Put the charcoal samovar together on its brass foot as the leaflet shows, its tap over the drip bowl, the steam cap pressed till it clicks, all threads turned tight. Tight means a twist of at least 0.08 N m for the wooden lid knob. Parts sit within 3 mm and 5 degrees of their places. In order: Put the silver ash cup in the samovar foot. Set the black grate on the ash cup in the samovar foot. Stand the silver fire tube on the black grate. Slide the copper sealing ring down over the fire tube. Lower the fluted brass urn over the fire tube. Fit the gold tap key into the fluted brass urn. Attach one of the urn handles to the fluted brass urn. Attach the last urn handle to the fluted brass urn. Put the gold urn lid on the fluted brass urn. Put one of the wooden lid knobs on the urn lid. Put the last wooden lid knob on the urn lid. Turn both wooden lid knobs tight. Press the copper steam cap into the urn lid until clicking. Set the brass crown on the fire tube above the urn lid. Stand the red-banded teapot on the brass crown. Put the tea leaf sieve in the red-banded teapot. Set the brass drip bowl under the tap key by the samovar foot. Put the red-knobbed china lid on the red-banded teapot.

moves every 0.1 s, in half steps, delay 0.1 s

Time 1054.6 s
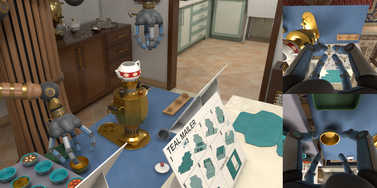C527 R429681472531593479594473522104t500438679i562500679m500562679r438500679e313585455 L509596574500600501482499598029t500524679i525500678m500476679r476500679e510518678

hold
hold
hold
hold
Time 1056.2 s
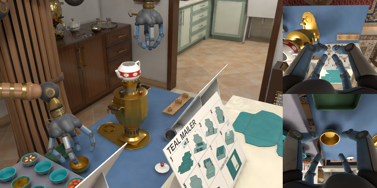C527 R429681472531593479594473522104t500438679i562500679m500562679r438500679e313585455 L509596574500600501482499598029t500524679i525500678m500476679r476500679e510518678

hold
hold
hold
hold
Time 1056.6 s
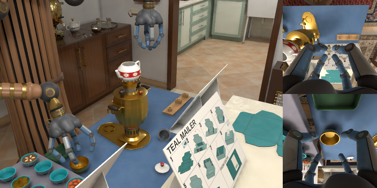C527 R429681472531593479594473522104t500438679i562500679m500562679r438500679e313585455 L509596574500600501482499598029t500524679i525500678m500476679r476500679e510518678

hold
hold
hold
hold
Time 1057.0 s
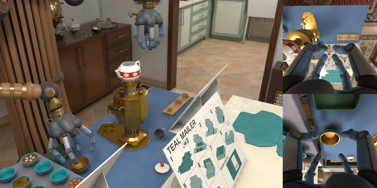C527 R429681472531593479594473522104t500438679i562500679m500562679r438500679e313585455 L509596574500600501482499598029t500524679i525500678m500476679r476500679e510518678

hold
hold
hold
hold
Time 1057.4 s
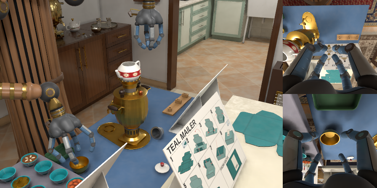C527 R429681472531593479594473522104t500438679i562500679m500562679r438500679e313585455 L509596574500600501482499598029t500524679i525500678m500476679r476500679e510518678

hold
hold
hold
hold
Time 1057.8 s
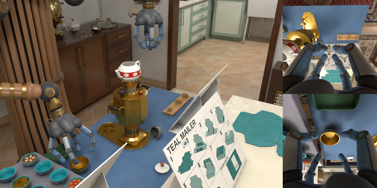C527 R429681472531593479594473522104t500438679i562500679m500562679r438500679e313585455 L509596574500600501482499598029t500524679i525500678m500476679r476500679e510518678

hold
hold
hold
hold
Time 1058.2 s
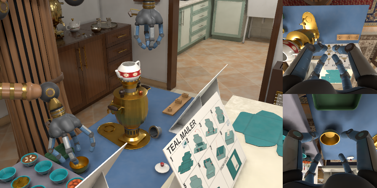C527 R429681472531593479594473522104t500438679i562500679m500562679r438500679e313585455 L509596574500600501482499598029t500524679i525500678m500476679r476500679e510518678

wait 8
L507506492497508501500t500502500i501500500m500498500r498500500
L519516475496518505500t500507500i507500500m500493500r493500500
L531530449494524506500t500513500i512500500m500487500r487500500
L540542429494526506500t500515499i516500500m500484500r484500500e517546434
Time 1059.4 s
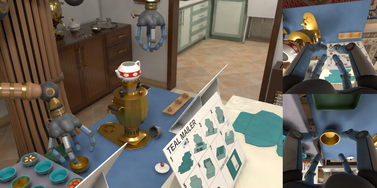C527 R429681472531593479594473522104t500438679i562500679m500562679r438500679e313585455 L511597571498600499488500599033t500527679i526500678m500474679r474500679e511521676

L541548419494526506500t500511499e515544421
L539550418494524506500t500506500e512548418
L536556421494522504500e508552418
L531562424493520502500e504552417
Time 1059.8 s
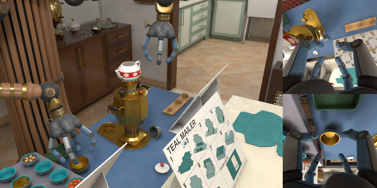C527 R429681472531593479594473522104t500438679i562500679m500562679r438500679e313585455 L521609552490599496510505599063t500542679i541500678m500459679r458500679e515531661

Re504498499 L529566425493518502500e499554420
L529570430492518504500e497554419
Re503498499 L525578435492520504500e491556424
L519584441493520502500e487560424
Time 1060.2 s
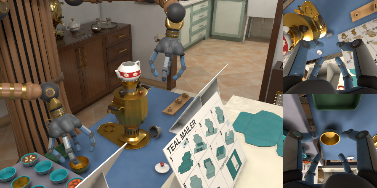C527 R429681472531593479594473522104t500438679i562500679m500562679r438500679e313585455 L527623536485599494524509597064t500542679i542500678m500458679r458500679e515543644

L512592451495520503500e482560431
L506598462495518503500e481560443
L501602477493518502500e483564456
L494602492493518502500e483564474
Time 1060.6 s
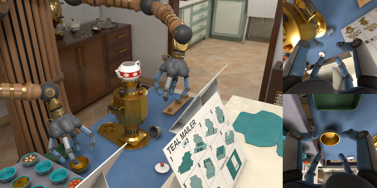C527 R429681472531593479594473522104t500438679i562500679m500562679r438500679e312585455 L530644525480598494538513592064t500542679i542500678m500458679r458500679e511556629

L484604510493518502500e486562491
L476602522495516503500e488558505
L475590532495514503500e491554514
L474578536495512503500e494544523
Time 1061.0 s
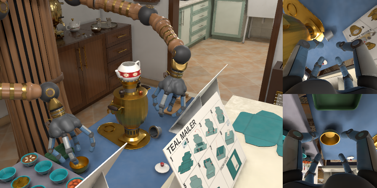C527 R429681472531593479594473522104t500438679i562500679m500562679r438500679e312585455 L526666527477597493549518585064t500542679i542500678m500458679r458500679e508569627

L479556533497508501500
L484536524497506501500
L492518512
hold
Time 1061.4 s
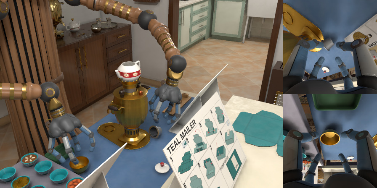C527 R429681472531593479594473522104t500438679i562500679m500562679r438500679e312585455 L522677533475596492554521582064t500542679i542500678m500458679r458500679e508577632

hold
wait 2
L499500504
hold
hold
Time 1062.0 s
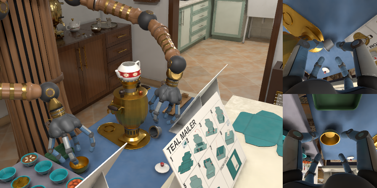C527 R429681472531593479594473522104t500438679i562500679m500562679r438500679e312585455 L522677533475596493554520582064t500542679i542500678m500458679r458500679e508578633

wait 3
L491518501500508500500
L485534501498516499500
L482542503498516499500
L485540501499510497500
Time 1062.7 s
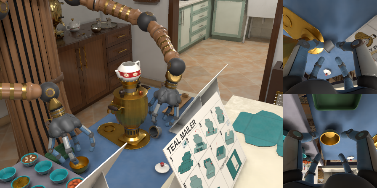C527 R429681472531593479594473522104t500438679i562500679m500562679r438500679e312585455 L520680533474596494559521578064t500542679i542500678m500458679r458500679e507580631

L485542499
L487540500e489516482
L489538501500500500500e489514482
L491532501e490514484
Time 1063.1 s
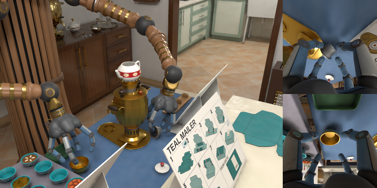C527 R429681472531593479594473522104t500438679i562500679m500562679r438500679e312585455 L517689532475597495562520575064t500542679i542500678m500458679r458500679e504584629

L493520502
hold
L499500502
Lt500497500i498500500m500503500r502500500
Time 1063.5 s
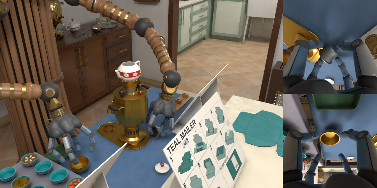C527 R429681472531593479594473522104t500438679i562500679m500562679r438500679e312585455 L516694532475597495563520575064t500542679i542500678m500458679r458500679e503586628

Lt500491500i493500500m500508500r508500500
Lt500488500i489500500m500512500r511500500
Lt500489500i489500500m500511500r512500500
Lt500495500i496500500m500505500r505500500
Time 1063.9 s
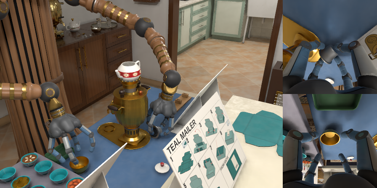C527 R429681472531593479594473522104t500438679i562500679m500562679r438500679e312585455 L516694532475597495563520575047t500532679i535500679m500466679r465500679e503586628

Lt500499500r501500500
Lt500498498i495500498m500504498r505500497
Lt500494497i491500496m500508496r510500496
Li489500495m500509495r511500495
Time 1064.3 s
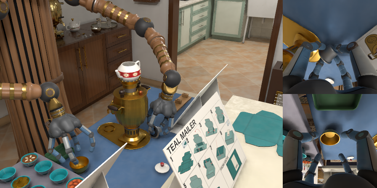C527 R429681472531593479594473522104t500438679i562500679m500562679r438500679e312585455 L516694532475597495563520575038t500529678i533500679m500471678r468500679e503586628

Lt500495498
Lm500503499
Lt500499499
hold
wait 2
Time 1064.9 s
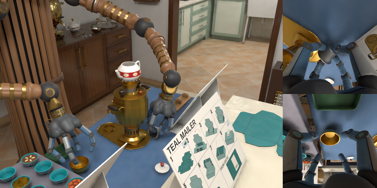C527 R429681472531593479594473522104t500438679i562500679m500562679r438500679e312585455 L516694532475597495563520575027t500525676i531500678m500479675r470499678e503586628

L501500504
hold
L501502504
hold
Lt500499500
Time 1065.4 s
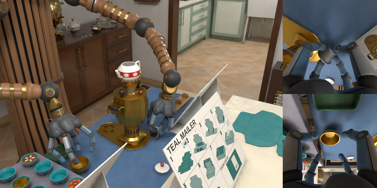C527 R429681472531593479594473522104t500438679i562500679m500562679r438500679e312585455 L516694532475597495563520575027t500525676i531500678m500479675r470499678e503586628

hold
hold
Lr509501496
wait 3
L503484505
L508466509
L513454519500494500500t500499499r507500497
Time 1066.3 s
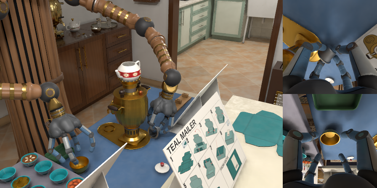C527 R429681472531593479594473522104t500438679i562500679m500562679r438500679e312585455 L517691533475597495563520575026t500524676i528500676m500479675r473500676e503586629

L515448532500488500500t500498499i496500499m500501500r503500499e521470538
L517440545501484498500t500498499e526460557
L514434553503482499500t500506503i509500504m500492504r491500504e524460562
L513434557503478499500t500503502i505500503m500497502r496500503e521462566
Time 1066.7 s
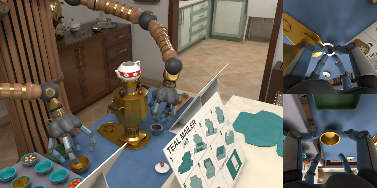C527 R429681472531593479594473522104t500438679i562500679m500562679r438500679e312585455 L520679540477597493555519581024t500523675i522500674m500479675r478500674e508579639

L512436559503476499500t500505503i506500504m500493504r494500504e517460571
L511440563503474499500t500499500i500500501m500501500r500500501e513466571
L506444565503470499500t500496499i494500498m500506498r506500498e509466575
L502452566501466498500t500501501i500500501m500498501r500500501e505470575
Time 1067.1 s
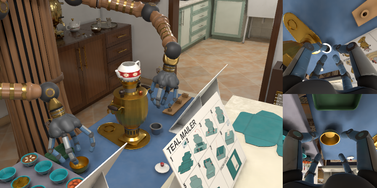C527 R429681472531593479594473522104t500438679i562500679m500562679r438500679e312585455 L523665553481598490539517591034t500527678i528500678m500474678r472500678e512571656

L496462564500466500500t500502501i501500501e500476571
L497480541502478501500r496500502
hold
hold
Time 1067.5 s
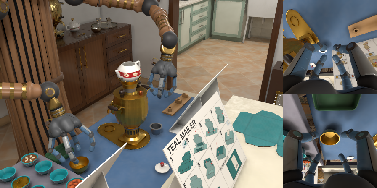C527 R429681472531593479594473522104t500438679i562500679m500562679r438500679e312585455 L523658563485598487520516597036t500528679i528500679m500472679r472500679e512565672

L498502499499502502500
L497500501
hold
L498504499500502500500t500504500i504500500m500496500r497500500
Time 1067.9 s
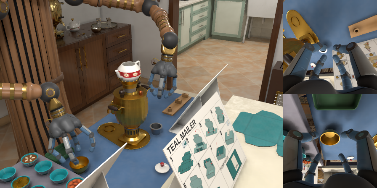C527 R429681472531593479594473522104t500438679i562500679m500562679r438500679e313585455 L523659563484598487521516596037t500528679i528500679m500472679r472500679e512565672

L497518484500506500500
L495530469501512503500
L495538458501516503500
L496540454501518503500
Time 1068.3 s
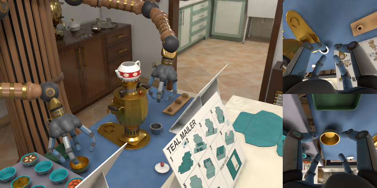C527 R429681472531593479594473522104t500438679i562500679m500562679r438500679e313585455 L522663558481598489527516595044t500532679i531500679m500468679r469500679e512568667

L493542456501518503500
L491542455501518503500e493518430
L491542455499518502500e492518428
L491542457499518502500
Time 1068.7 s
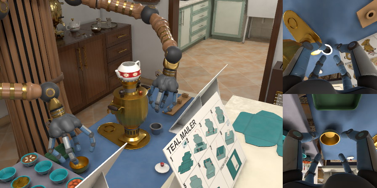C527 R429681472531593479594473522104t500438679i562500679m500562679r438500679e313585455 L521672548477597493540516590044t500532679i532500679m500468679r469500679e511573652

L490542459501518503500
L493536464499516502500t500503500i504500500m500497500r496500500
L492528472500512500500t500508500i508500500m500492500r491500500
L495518484500508500500t500503500i503500500m500497500r496500500
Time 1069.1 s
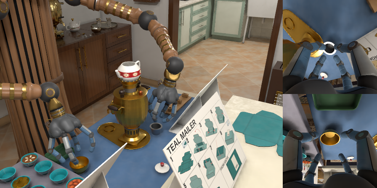C527 R429681472531593479594473522104t500438679i562500679m500562679r438500679e313585455 L519680539474596497550517585047t500533679i533500679m500467679r467500679e508579638

L496510494t500506500i507500500m500493500r493500500
Lt500509500i510500500m500490500r490500500
L499500504499500497500t500513500i513500500m500487500r488500500
Lr490500500
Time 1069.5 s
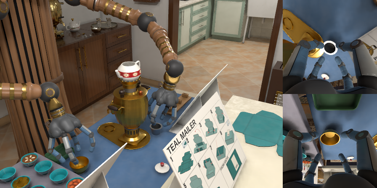C527 R429681472531593479594473522104t500438679i562500679m500562679r438500679e312585455 L518682538474596497553517583066t500543679i542500679m500458679r458500679e507580634

hold
Lt500501500
hold
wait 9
L497516501
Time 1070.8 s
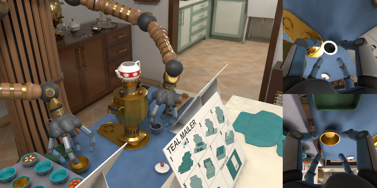C527 R429681472531593479594473522104t500438679i562500679m500562679r438500679e312585455 L518682538474597497553516583080t500550679i550500679m500450679r450500679e507580634

L495530503
L493534502e492510485
L495528503500500500500e493510483
L493526502e492514487
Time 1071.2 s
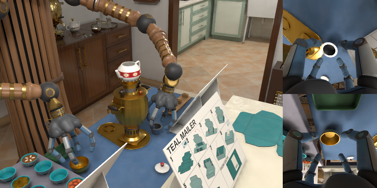C527 R429681472531593479594473522104t500438679i562500679m500562679r438500679e312585455 L518686538474597497553516583080t500550679i550500679m500450679r450500679e506582633

L491528501e491516489
L493526502e493512489
L495520503
L497512503
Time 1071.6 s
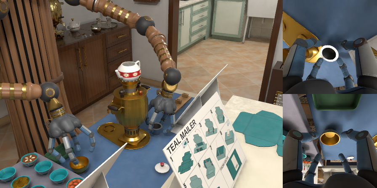C527 R429681472531593479594473522104t500438679i562500679m500562679r438500679e312585455 L516693537474597498553516583080t500550679i550500679m500450679r450500679e504585631

hold
L499500502
Lt500497500i497500500m500504500r504500500
Lt500491500i492500500m500509500r509500500
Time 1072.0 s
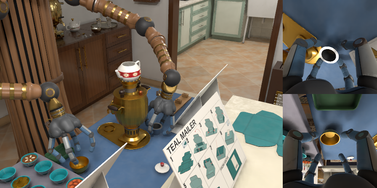C527 R429681472531593479594473522104t500438679i562500679m500562679r438500679e312585455 L516694537474597497553516583080t500550679i550500679m500450679r450500679e504586631

Lt500488500i488500500m500513500r513500500
Lt500488500i488500500m500513500r513500500
Lt500488500i488500500m500513500r513500500
Lt500489500i488500500m500508500r508500500
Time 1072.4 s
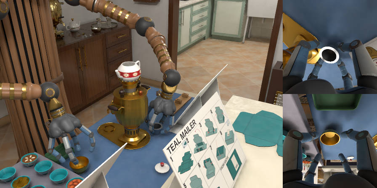C527 R429681472531593479594473522104t500438679i562500679m500562679r438500679e312585455 L516694537474597497553516583054t500537679i538500679m500463679r463500679e504586631

Lt500497499i496500499m500505498r505500498
Lt500497497i494500496m500508495r507500495
Lm500509495r508500495
Lm500507497r507500497
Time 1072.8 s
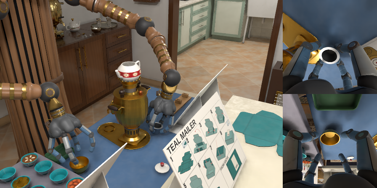C527 R429681472531593479594473522104t500438679i562500679m500562679r438500679e312585455 L516694537474597497553516583045t500532678i533500678m500468678r468501678e504586631

Li496499498r506499498
Lm499505498
hold
hold
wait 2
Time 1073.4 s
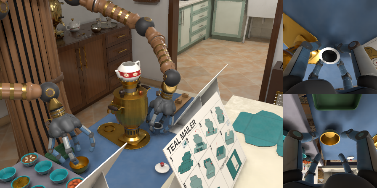C527 R429681472531593479594473522104t500438679i562500679m500562679r438500679e312585455 L516694537474597497553516583045t500532678i533500677m500468678r468500678e504586631

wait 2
L499490508
L497480516500502500500
L495482534500506500500
L492490552500510500500
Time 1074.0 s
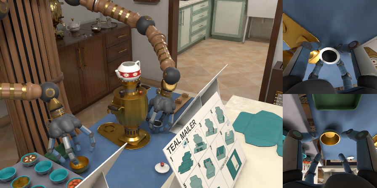C527 R429681472531593479594473522104t500438679i562500679m500562679r438500679e312585455 L516692539474597498553516583045t500532678i533500677m500468678r468500678e505585633

L492496563499510502500
L492498565499510502500e510492552
L491500566501506498500e511484556
L491500566502502494500
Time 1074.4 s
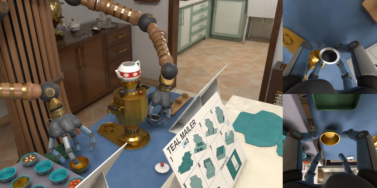C527 R429681472531593479594473522104t500438679i562500679m500562679r438500679e312585455 L514690553475597499560516579045t500532678i532500677m500468678r468500678e508583646

L490500568501498492500i497499499
L491500566501496492500
L490502568501494490500
L492502565501492490500
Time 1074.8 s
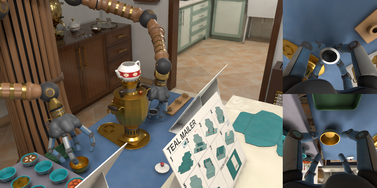C527 R429681472531593479594473522104t500438679i562500679m500562679r438500679e312585455 L512690567481598499559512580045t500532678i533500677m500468678r468500678e509581661

L492504556502494492500r506500497e500486546
L494506544502496494500e500488532
L495512528501498496500e499498516
L498518514e497506503
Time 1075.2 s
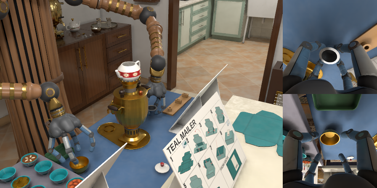C527 R429681472531593479594473522104t500438679i562500679m500562679r438500679e312585455 L511691578488599499556508582045t500532678i533500678m500468678r468501678e509578672

L498520506e497508495
L499518504
L499512502r506499498
Li496500499
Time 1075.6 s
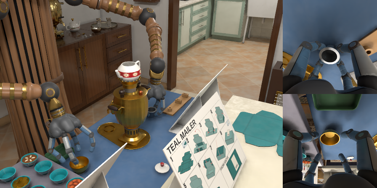C527 R429681472531593479594473522104t500438679i562500679m500562679r438500679e313585455 L511695579487599499556508582045t500532678i533500678m500468678r468501678e508580673

hold
hold
Lt500498499i498500499m500503499r503500499
Lt500499500i500500499m500501500r500500499
Lt500501500i501500500m500499500r499500500
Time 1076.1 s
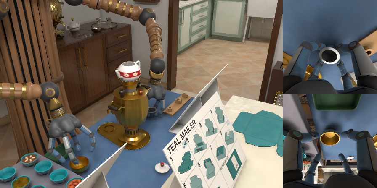C527 R429681472531593479594473522104t500438679i562500679m500562679r438500679e313585455 L511695579488599499556508582045t500532678i533500678m500468678r468501678e508580673

Lt500502500i502500500m500498500r498500500
Lt500503500i502500500m500497500r498500500
Lt500503500i503500500m500497500r497500500
Lt500509500i509500500m500491500r491500500
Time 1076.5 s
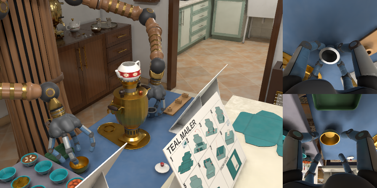C527 R429681472531593479594473522104t500438679i562500679m500562679r438500679e313585455 L511695579488599499556507582050t500535678i535500678m500465678r466501678e508580673

Lt500514501i515500501m500486500r485499501
Lt500513501m500487500
Lr491499501
Lm500496500r496500500
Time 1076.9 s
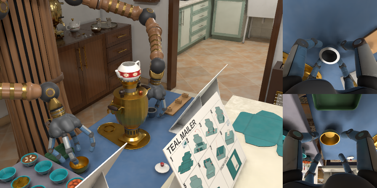C527 R429681472531593479594473522104t500438679i562500679m500562679r438500679e313585455 L511695579488599499556507582077t500549679i548500679m500452678r452500679e508580673

Lt500501500
L497494501499498496500
L497482501501500492500
L497472503501500490500
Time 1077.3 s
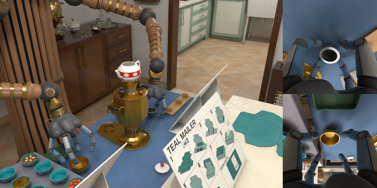C527 R429681472531593479594473522104t500438679i562500679m500562679r438500679e313585455 L511695579489599499556507583081t500550679i550500679m500450678r450500679e508580673

L497470503500500487500
L497472503499500489500
L497478501501500492500
L497486501500500494500
